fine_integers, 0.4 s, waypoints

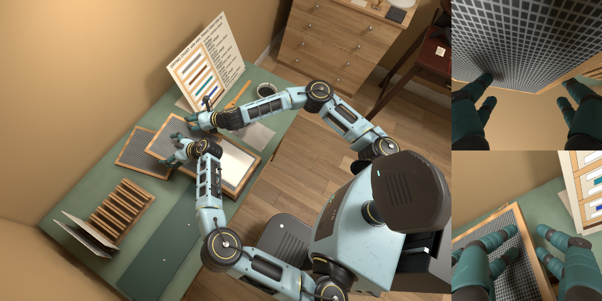R 713 -79 976, 78 9 -62, -20 -90 -38, 24, tips 18 -20 131, 19 20 131, -19 20 131, -19 -20 131. L 699 75 977, 74 9 -67, -24 96 -14, 90, tips 18 53 132, 19 -54 131, -19 -53 131, -19 54 131. Base. Camera 317 353 1853, 21 -40 -89, -84 -54 4
71282,-7859,97610,-25558,5132,-12112,2382,1823,-1979,13120,1857,2022,13107,-1857,2026,13108,-1857,-1993,13062,69930,7537,97651,-3551,22739,-358,9018,1825,5282,13178,1857,-5356,13119,-1857,-5284,13097,-1857,5361,13099,0,0,0

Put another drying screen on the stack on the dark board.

71178,-7704,97682,-25504,5150,-12076,2413,1823,-1953,13118,1857,2045,13115,-1857,936,12804,-1857,-1987,13056,69852,7253,97732,-3566,22729,-406,7529,1831,4580,13179,1857,-5378,13116,-1857,-5311,13028,-1857,5379,13120,-1653,104,-144
